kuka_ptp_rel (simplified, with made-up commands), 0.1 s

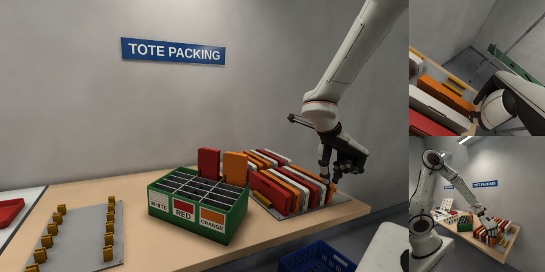R joints 34 12 132 -74 49 112, 352 -351 89, 0 -1 -100, -33 -94 1, 8, tips 21 45 177, 22 87 178, 9 62 106, -14 57 94, -30 56 85. Torso joints 542. Base. Camera 146 399 395, 74 -63 -24, -64 -77 2

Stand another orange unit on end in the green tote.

PTP_REL {A1 0.04, A2 0.65, A3 0.04, A4 -0.61, A5 -0.41, A6 1.04}
GRIP(8.5)
